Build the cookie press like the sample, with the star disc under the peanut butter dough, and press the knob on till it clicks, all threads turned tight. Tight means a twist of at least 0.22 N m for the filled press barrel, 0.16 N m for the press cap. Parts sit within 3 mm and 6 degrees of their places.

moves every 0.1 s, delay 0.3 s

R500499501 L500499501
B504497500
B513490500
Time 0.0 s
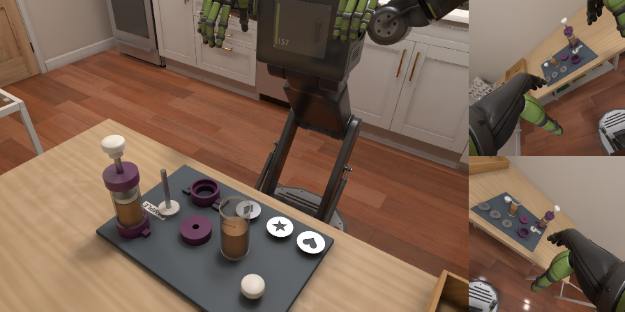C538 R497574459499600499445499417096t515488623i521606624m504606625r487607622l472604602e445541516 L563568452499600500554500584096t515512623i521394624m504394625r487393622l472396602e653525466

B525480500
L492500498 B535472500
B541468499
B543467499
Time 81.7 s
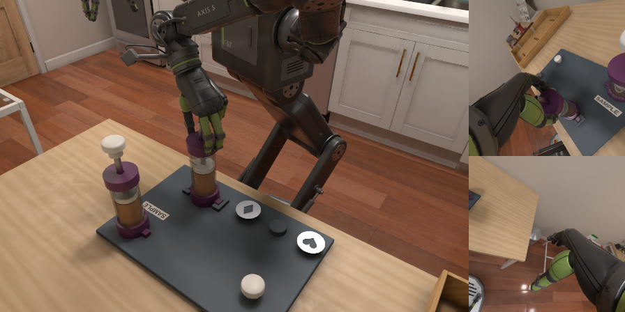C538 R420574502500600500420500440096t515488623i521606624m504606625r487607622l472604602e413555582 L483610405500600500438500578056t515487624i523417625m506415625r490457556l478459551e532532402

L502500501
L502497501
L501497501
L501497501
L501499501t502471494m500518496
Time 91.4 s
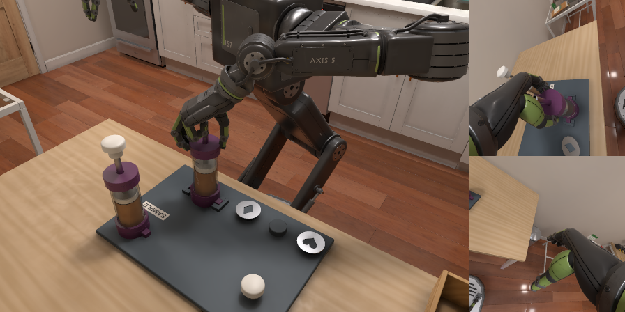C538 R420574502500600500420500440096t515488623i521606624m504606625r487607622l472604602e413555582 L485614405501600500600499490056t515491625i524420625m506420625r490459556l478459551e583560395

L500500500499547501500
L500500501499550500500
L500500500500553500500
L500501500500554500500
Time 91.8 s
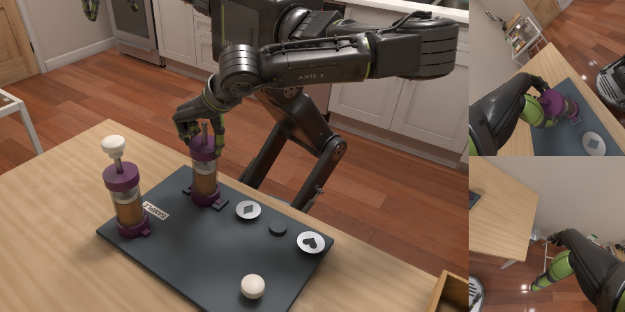C538 R420574502500600500420500440096t515488623i521606624m504606625r487607622l472604602e413555582 L485614404501600500574499433056t514491624i524420625m506420625r490457556l478458551e575558393

L500501501500554501500
L501501501500554500500
L502500501500554500500t503471495i498515498m500514497
L502500500500538500500t501487499i499507499m500507499
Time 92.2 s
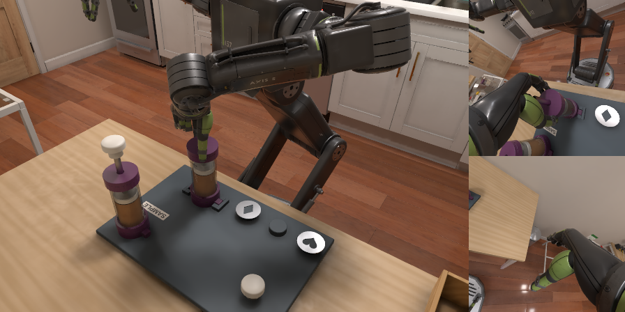C538 R420574502500600500420500440096t515488623i521606624m504606625r487607622l472604602e413555582 L484614404500600500504500400056t513491624i524420625m506420625r490457556l478458551e555553389

L502500500500516500500t500501500i500499500m500499500
L502500500t500502500i501497500m500497500
Lt500503500i500495500m500495500
Lt500508500i500489500m500489500r500501502l500501501
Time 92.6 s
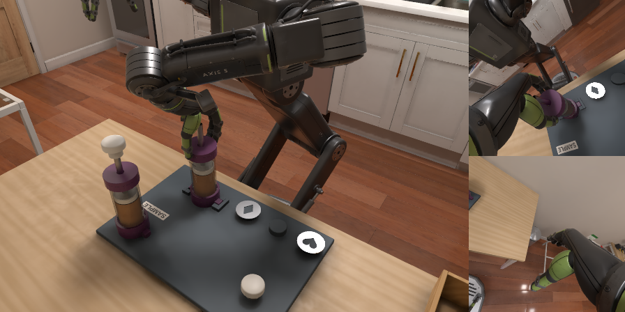C538 R420574502500600500420500440096t515488623i521606624m504606625r487607622l472604602e413555582 L484614404500600500442500418058t514492624i524419625m506420625r490457556l478458551e539551390

Lt501506500i500491500m500489500r500502506l500500503
Lt501502500i500495500m501492499r500501504l500501504
Lt501499500m500499500r500503504l501503504
Li500501500m500502500r500502504l501502505
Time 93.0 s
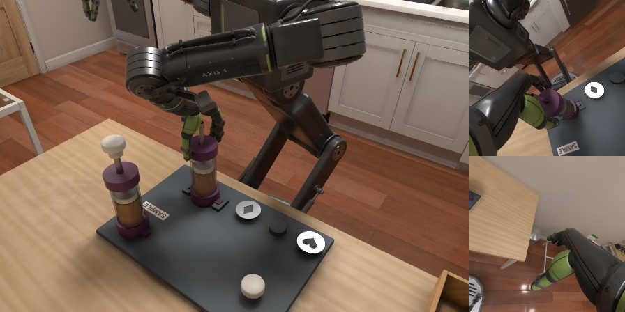C538 R420574502500600500420500440096t515488623i521606624m504606625r487607622l472604602e413555582 L484614404500600501442500419073t513499624i524410626m506410626r490458557l478459552e538551390

hold
Lr500500502
Lr500500502
L501499501500499500500r500499501
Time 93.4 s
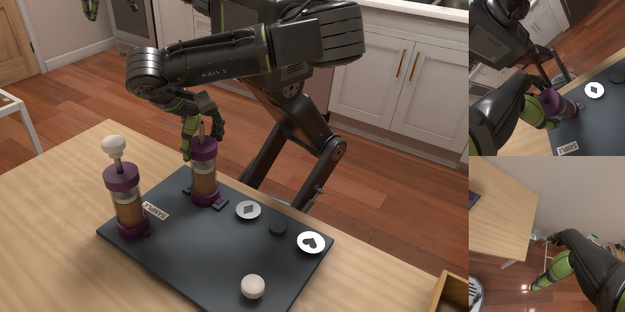C538 R420574502500600500420500440096t515488623i521606624m504606625r487607622l472604602e413555582 L484614404500600500442500419076t515499624i524408625m506407625r490461563l478461558e538551390

L501499501500484500500r500499501
L501499501500462500500
L502499501500450500500
L502498500500447500500l500500501
L502498500500447500500
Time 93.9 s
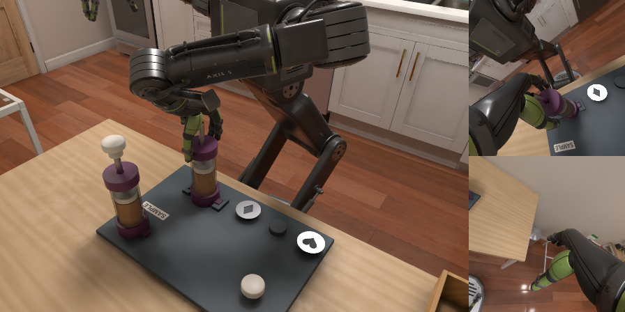C538 R420574502500600500420500440096t515488623i521606624m504606625r487607622l472604602e413555582 L484614404500600500457500410076t515499624i524408625m506408625r490460565l478461559e540552390

L501498501501446501500
L501499502501447501500
L501499502500449500500l501500500
L501498502500453500500
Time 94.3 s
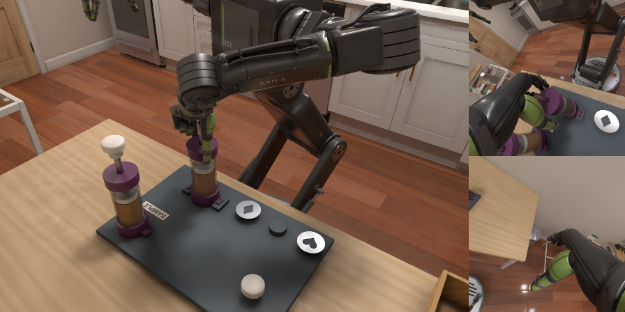C538 R420574502500600500420500440096t515488623i521606624m504606625r487607622l472604602e413555582 L484614404501600499536499407076t515499624i524408625m506408625r490460566l478461560e559554390

L500498502501457501500e527500511
L500498502501460501500
L501498502501462500500
L501499502501464499500
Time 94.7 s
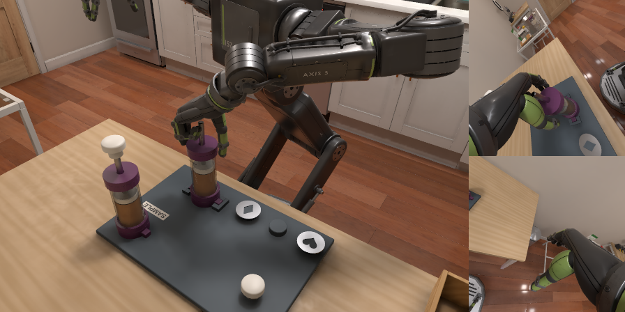C538 R420574502500600500420500440096t515488623i521606624m504606625r487607622l472604602e413555582 L485614404500600500590500456076t515499624i524408625m506408625r490460566l479461560e578557394

L500500501500465499500
L500500501500465499500e490481503
L500500502500464500500e486495495
L500500500500463500500e479497492
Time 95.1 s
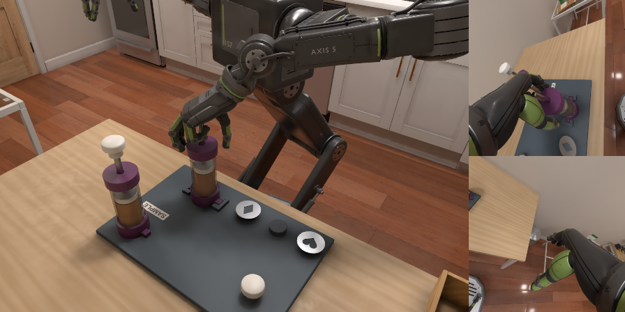C538 R420574502500600500420500440096t515488623i521606624m504606625r487607622l472604602e413555582 L485614404500600500599500512076t515499624i524408625m506408625r490460566l479461560e583552398

L500500499500458500500e466491491
L500500500501451500500e451477496
L500499501501448500500
L499499501500447499500e437470509
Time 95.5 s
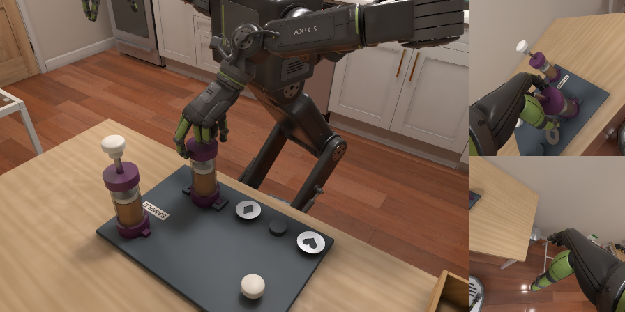C538 R420574502500600500420500440096t515488623i521606624m504606625r487607622l472604602e413555582 L485614404501600500578500563076t515499624i524408625m506408625r490460566l479461560e576547397

L499499500500446499500e441490503
L500500500500446500500t500496500i500503500m500504500e449503499
L501500499500446500500t500495500i500505500m500505500
L501499499500448500500t500495500i500505500m500505500e464500506
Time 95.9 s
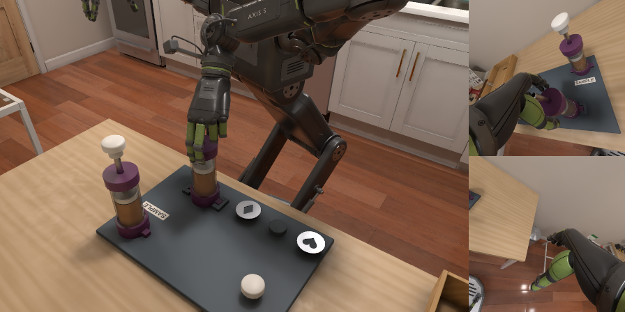C538 R420574502500600500420500440096t515488623i521606624m504606625r487607622l472604602e413555582 L484614405500600500510500599076t515499624i524408625m506408625r490460566l479461560e553535398

L501498500500465500500t500495500i500505500m500505500
L502499500500486500500t501500500i500505500m500505500
Li500505500m500505500
Li500505500m500505500
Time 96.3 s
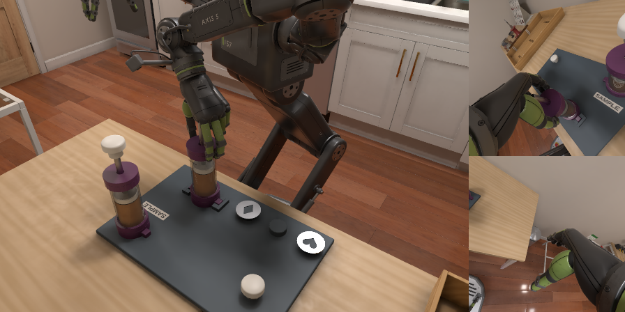C538 R420574502500600500420500440096t515488623i521606624m504606625r487607622l472604602e413555582 L484614405500600500438500578066t514494624i524414625m506413625r490460566l479461560e533536399

L501500500500502500500i499500500m500505500
L501500500500519500500t500494500i499501500m500501500
L501500500500541500500t501481499i499507499m500506498r500500498l500500498
L502499500500552501500t501470496i499514498m500512497r500500497e538507490
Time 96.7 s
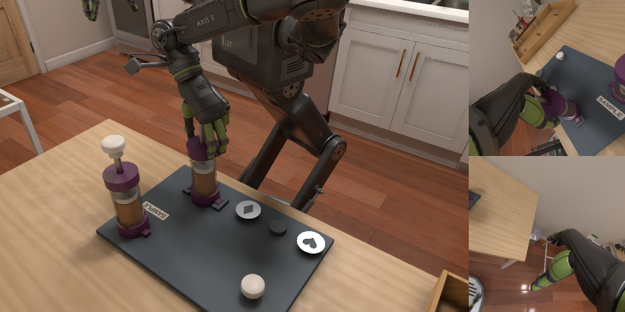C538 R420574502500600500420500440096t515488623i521606624m504606625r487607622l472604602e413555582 L484614405500600500434500575062t515495624i524418625m506418625r490460566l479461560e531536400

L502499501500554501500t501466495i499516498m500515496r500500497l501500497
L502499501500554501500t500466494i499518497m500517496r500500497
L502499501500554500500r500500497l501499497e561531489
L502499501499552500500r500500497
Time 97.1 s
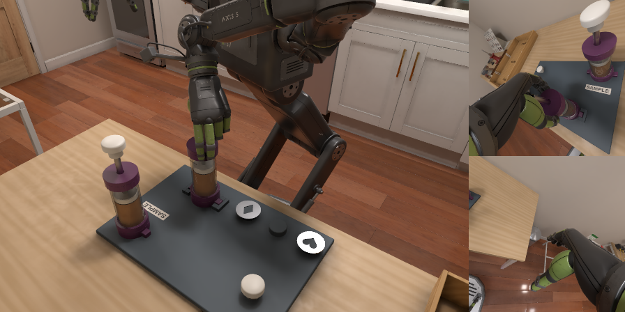C538 R420574502500600500420500440096t515488623i521606624m504606625r487607622l472604602e413555582 L484614404500600500488500599058t516492624i524419625m506419625r490460564l479461558e541536397

L501499501499550501500i498518498r500500497l500500498e557535499
L501498501500547501500r500499497l500500498e548524506
L501498500500543501500e537518508
L501498500500540501500r500499498l500499498
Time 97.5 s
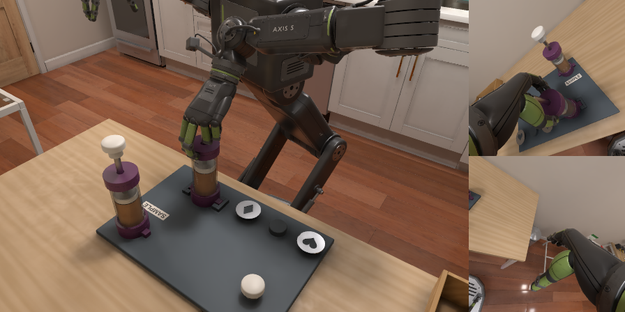C538 R420574502500600500420500440096t515488623i521606624m504606625r487607622l472604602e413555582 L484614404501600500563500578058t515492624i524419625m506419625r490460560l479460555e566548393

L500498500500539500500
L500498499500538500500
L500498499501538500500r499499499l500499499
L501498499501539500500
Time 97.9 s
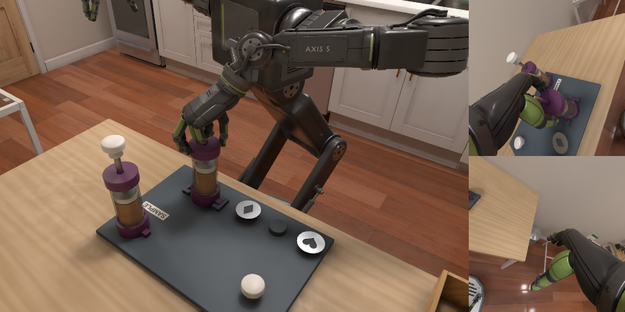C538 R420574502500600500420500440096t515488623i521606624m504606625r487607622l472604602e413555582 L485615404500600499597500523058t515492624i524419625m506419625r490459557l479459552e582558395

L501498499500539500500
L500498500500535500500
L500498500500528500500
L501498500500523499500
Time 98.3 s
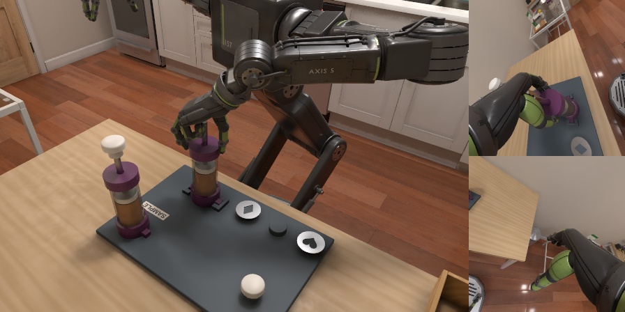C538 R420574502500600500420500440096t515488623i521606624m504606625r487607622l472604602e413555582 L485615404500600500593500464058t515492624i524419625m506419625r490458556l478458551e582561395

L501498500500521499500
L500499500500520500500
L501499500499520500500
L501499501499520499500
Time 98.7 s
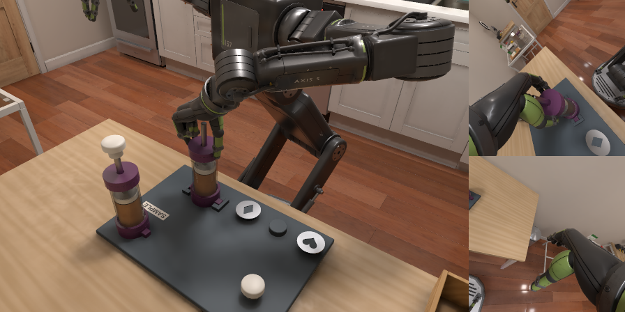C538 R420574502500600500420500440096t515488623i521606624m504606625r487607622l472604602e413555582 L485615404500600500571500429058t515492624i524419625m506419625r490458556l478458551e574558392

L501499500499520499500
L501499500499520500500
L501499500500520500500
L501499500500518500500
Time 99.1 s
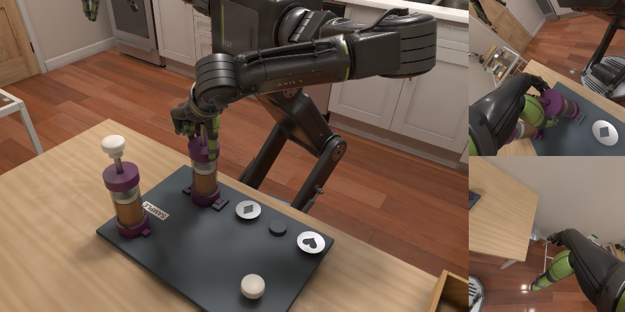C538 R420574502500600500420500440096t515488623i521606624m504606625r487607622l472604602e413555582 L484615404500600500546500411058t516492624i524419626m506419625r490458556l478458551e566556390

L501499500499513500500t497467494r500499500
L501499501500496500500
Lt495467493
hold
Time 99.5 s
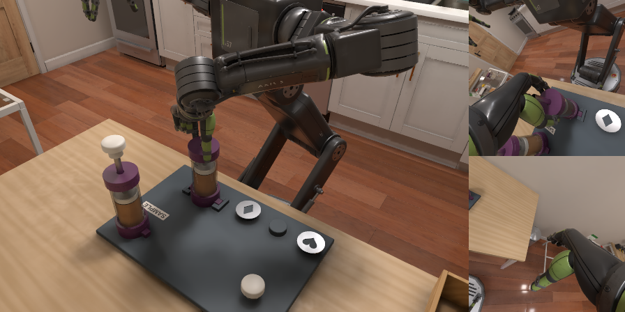C538 R420574502500600500420500440096t515488623i521606624m504606625r487607622l472604602e413555582 L484614404499600501520501402058t518492624i523419626m506419625r490458556l478458551e558554389

Lt500467494
hold
Lt500478498i499511499m500511498
Lt500495500i500503500m500503500
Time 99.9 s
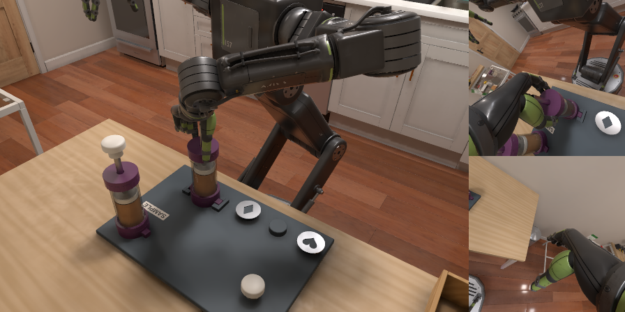C538 R420574502500600500420500440096t515488623i521606624m504606625r487607622l472604602e413555582 L484615404499600501526501403058t514492624i524419626m506419625r490457556l478458551e559555389

Lt500501500i500498500m500499500
Lt500503500i500496500m500496500
Lt500505500i500494500m500494500r500500501l500500501
L501499500t501507500i500490500m500490500r500501502l501502503
Lt501504500m501491500r500502506l501502505
Lt501501500i500497500m501495500r500501504l500501503
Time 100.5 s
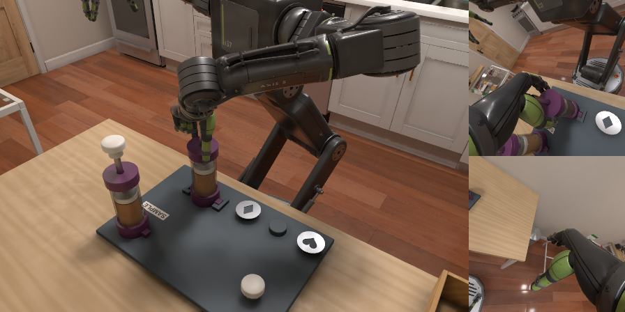C538 R420574502500600500420500440096t515488623i521606624m504606625r487607622l472604602e413555582 L484615404499600501526501403063t514494624i524416626m506416625r490457556l478458551e559555389

L501496501t500499500m500501500
L501485501t500499500r500500502l500500502
L501472501
L500460501499500500500r500500502
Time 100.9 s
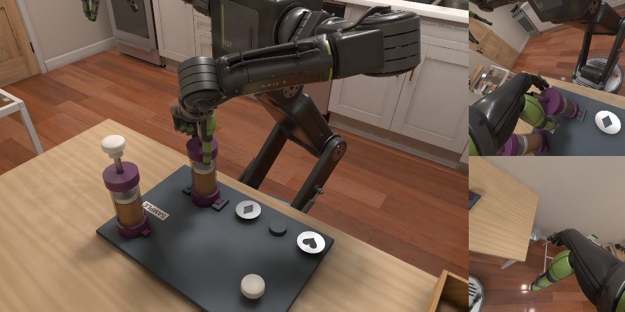C538 R420574502500600500420500440096t515488623i521606624m504606625r487607622l472604602e413555582 L484615404499600501526501403078t515500624i524407626m507406626r490459561l478460555e559555389

L498456496499498499500t500491500i500507500m500508500r500501503l501501503
L494464483499493499500t500489500i500510500m500511500r500501503
L489480469500488499500t500499500i500499500m500500499
L488501460500485500500t501490500i499503500m500504499r500500499l500499499
